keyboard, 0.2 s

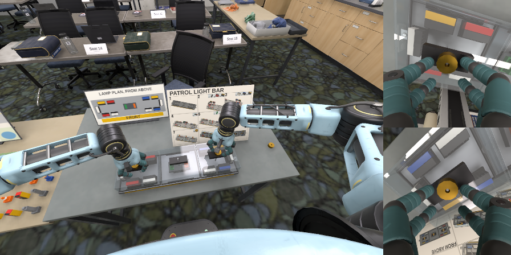R 127 566 313, 0 100 -1, -90 0 44, 36, tips 18 -26 131, 19 26 131, -19 26 131, -19 -26 131. L -230 565 221, 0 100 0, 92 0 40, 36, tips 19 26 131, 19 -26 131, -19 -26 131, -19 26 131. Base. Camera 1530, 0 79 61, 100 0 0

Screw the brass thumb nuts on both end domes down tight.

R> a7 w1 q24 x1 L> d6 w6 q25 x1
